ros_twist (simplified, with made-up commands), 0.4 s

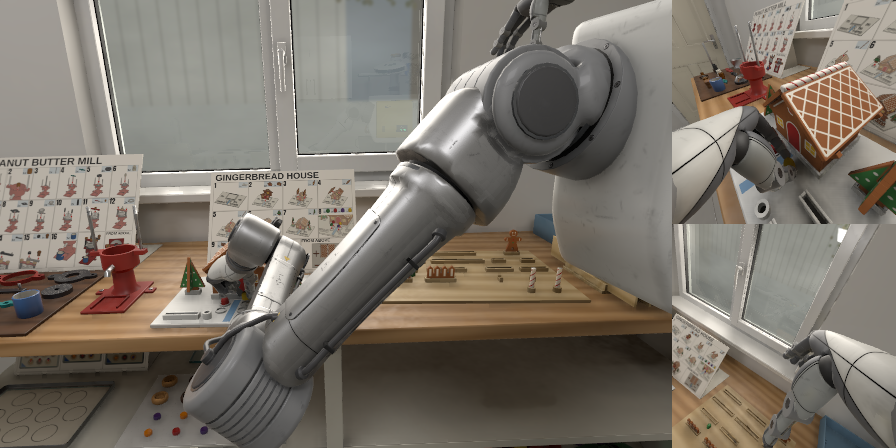R 539 -54 1395, 17 28 -94, 98 4 19, 104, tips 9 -10 133, 25 112 135, 7 113 135, -11 113 131. L 535 562 891, 41 -22 -88, -49 -87 -1, 5, tips 16 -34 134, 18 -62 135, 7 -48 68, -11 -47 60. Base. Camera -308 477 1281, 95 -15 -27, -16 -99 -2

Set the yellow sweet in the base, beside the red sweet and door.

right_twist: {linear: {x: 0.000, y: 0.000, z: 0.000}, angular: {x: 0.00, y: 0.00, z: 0.00}}
right_gripper: {position: 0.104}
right_thumb: {thumb_x: 0.000, thumb_y: 0.000, thumb_z: 0.000}
right_index: {index_x: 0.000, index_y: 0.000, index_z: 0.000}
right_middle: {middle_x: 0.000, middle_y: 0.000, middle_z: 0.000}
right_ring: {ring_x: 0.000, ring_y: 0.000, ring_z: 0.000}
left_twist: {linear: {x: 0.003, y: -0.004, z: 0.000}, angular: {x: 0.00, y: 0.00, z: 0.00}}
left_gripper: {position: 0.000}
left_thumb: {thumb_x: 0.000, thumb_y: 0.000, thumb_z: 0.000}
left_index: {index_x: 0.000, index_y: 0.000, index_z: 0.000}
left_middle: {middle_x: 0.000, middle_y: 0.000, middle_z: 0.000}
left_ring: {ring_x: 0.000, ring_y: 0.000, ring_z: 0.000}
cmd_vel: {linear: {x: 0.000, y: 0.000}, angular: {z: 0.000}}
